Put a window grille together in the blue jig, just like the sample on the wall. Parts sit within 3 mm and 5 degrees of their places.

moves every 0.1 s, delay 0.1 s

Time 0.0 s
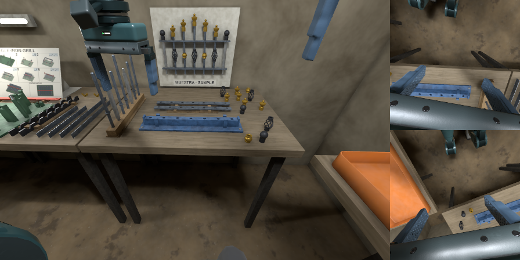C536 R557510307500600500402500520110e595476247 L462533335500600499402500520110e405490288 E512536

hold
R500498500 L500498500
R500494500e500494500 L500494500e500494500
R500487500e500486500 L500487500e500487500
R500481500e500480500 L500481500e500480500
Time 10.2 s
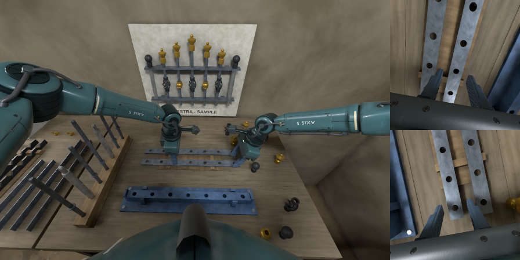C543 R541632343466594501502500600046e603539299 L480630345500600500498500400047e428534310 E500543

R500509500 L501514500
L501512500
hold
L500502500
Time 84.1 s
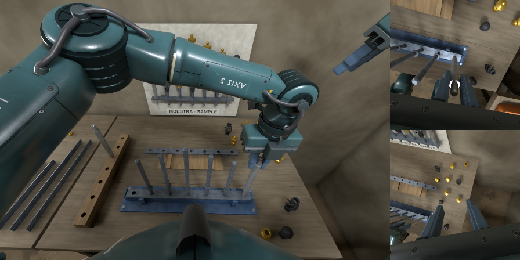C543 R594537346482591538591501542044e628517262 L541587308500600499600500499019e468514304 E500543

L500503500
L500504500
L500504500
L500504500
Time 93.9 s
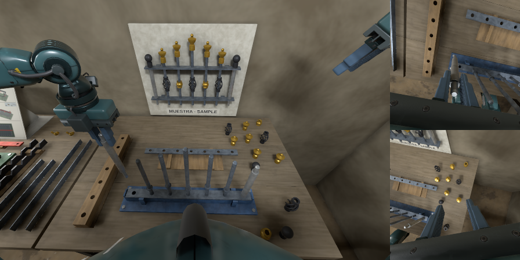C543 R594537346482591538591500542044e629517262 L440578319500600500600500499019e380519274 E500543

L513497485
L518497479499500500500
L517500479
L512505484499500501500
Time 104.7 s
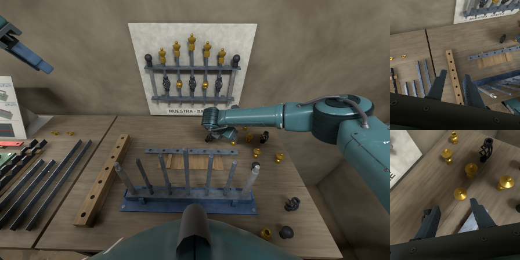C543 R538618370543579544572500431058e572547311 L406536344518591538590500457034e371520261 E500543

B513527501
B514530501
B514530501
B512526500
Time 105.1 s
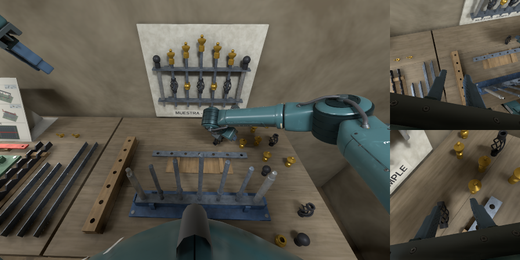C543 R538618370543579544572500431058e572547311 L407536344518591538590500457034e371520261 E500543

B509519500
B505510500
hold
hold
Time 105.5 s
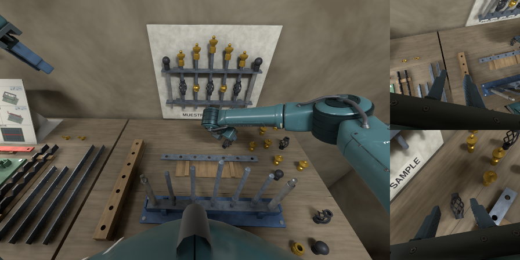C543 R538618370543579544572500431058e574547310 L407537344519590538590500457034e373520260 E500543

hold
hold
hold
hold
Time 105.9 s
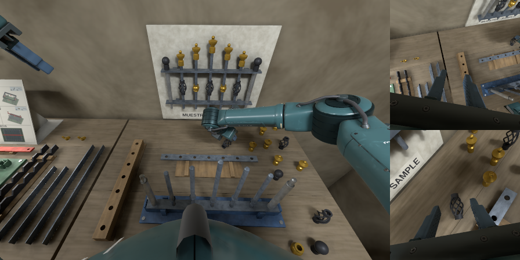C543 R538618370543579544572500431058e574547310 L407536344518591538590500457034e373520260 E500543

hold
R502508502
R504517505500499500500
R505524506500498500500
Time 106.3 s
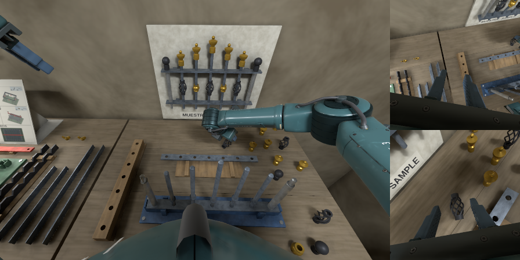C543 R539622371543579544572500431058e574549310 L407536344518590538590500457034e373520260 E500543

R505526506500498500500
R504522505
R502517503
R500513501
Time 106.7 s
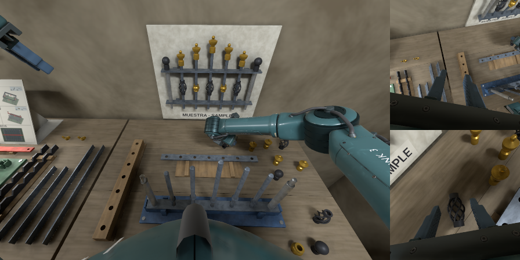C543 R541631373542579545573500432058e572554310 L407536344518591538590500457034e373520260 E500543

R500511500
R500507500
hold
hold
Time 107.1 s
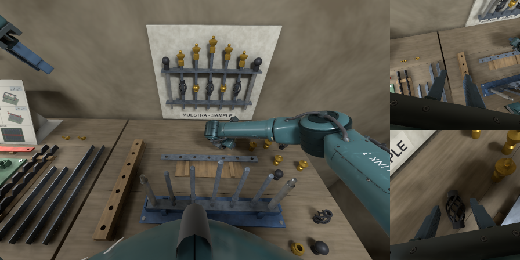C543 R541634373542579545573500432058e571556309 L407536344518591538590500457034e373520260 E500543

hold
R501500500500500500460
R501500500500500500460
R500500500500500500460
R500500500500500500460
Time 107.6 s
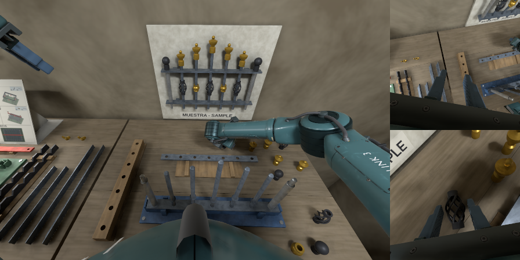C543 R541634373542579545573500432039e571556309 L407536344518591538590500457034e373520260 E500543

R500500500500500500490
R500500500500500500490
R500495500500500500490
R500486500
R501478500500501501500
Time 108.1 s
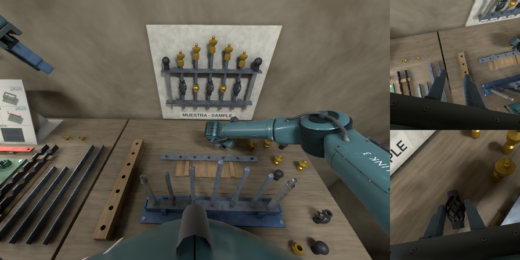C543 R541633373542579545573500432037e572555309 L407536344518591538590500457034e373520260 E500543

R504476500500502504500
R505482501500505508500
R503491501500509512500
R500498500499511515500
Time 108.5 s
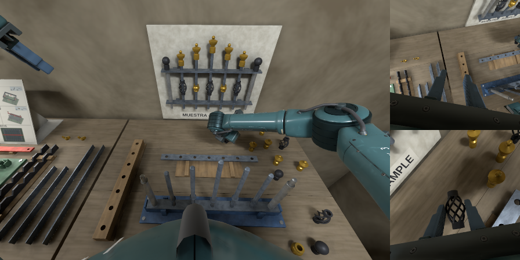C543 R542625373538582543569506428037e578551309 L407536344518590538590500457034e373520260 E500543

R499501499499511515500
R499501499500511515500
R499500499500511516500
R499500499500511516500
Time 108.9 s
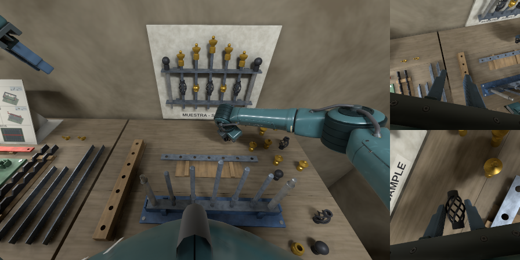C543 R542625373525589537554519418037e583552307 L407536344518591538590500457034e373520260 E500543

R499500499500511516500e514500495
R499500500500511515500
R499499500499511515500
R499500500499511516500
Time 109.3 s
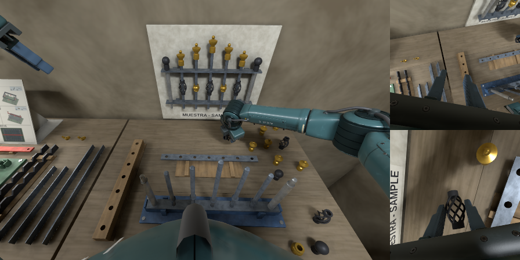C543 R542624373510594534535529411037e589553305 L407536344518591538590500457034e373520260 E500543

R499500500500511516500
R500500500500511515500
R499499500500511516500
R499499501500511516500
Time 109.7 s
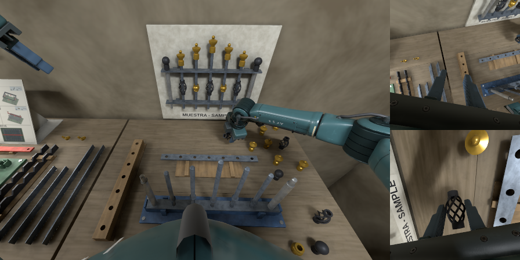C543 R541624373494594533512534407037e595556301 L407536344518590538590500457034e373520260 E500543

R500499501500511515500
R499499501499511515500
R499499501499511516500
R500499501500511516500
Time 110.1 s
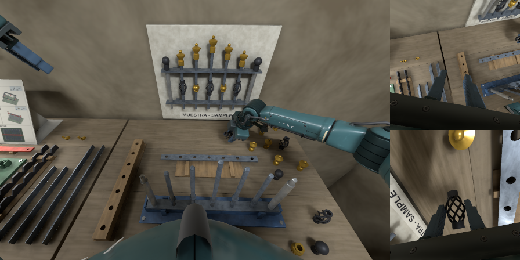C543 R541624373478591534489533406037e600559297 L407536344518590538590500457034e373520260 E500543

R500499501500511515500
R500499501500511515500
R500499501500511516500
R501498502500511516500
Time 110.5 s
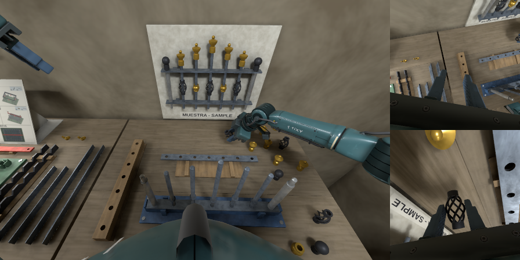C543 R541623374464585539467528410037e604562292 L407536344518590538590500457034e373520260 E500543

R501498502499511516500
R501498501499511515500
R501499501500511515500
R501498502500510514500
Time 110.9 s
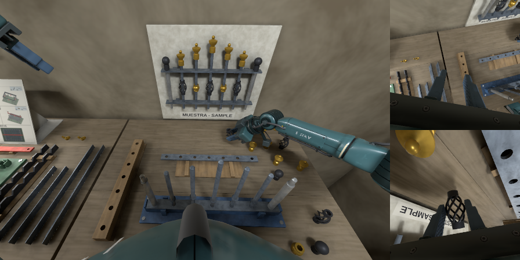C543 R542622375452575545447517417037e608566288 L407536344518591538590500457034e373520260 E500543

R500498502500507510500
R500499501500505507500
R500499500500503504500
R501500500500502503500
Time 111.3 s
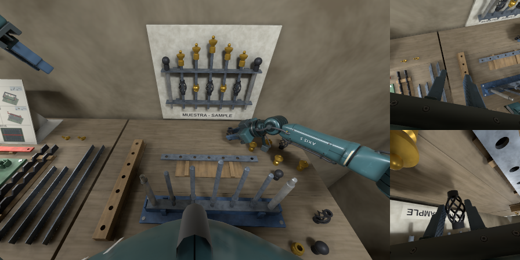C543 R542622375447568550438509422037e609568285 L407536344518591538590500457034e373520260 E500543

R500499501500502503500
R500500500500502502500
R500500500500502502500
R501500500500501502500
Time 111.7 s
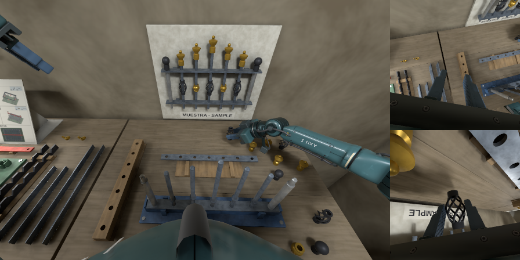C543 R542622375446567552435506424037e609569285 L407536344518591538590500457034e373520260 E500543

R501499500500502503500
R500499500500502503500
R500500500500502503500
R500500501500502503500
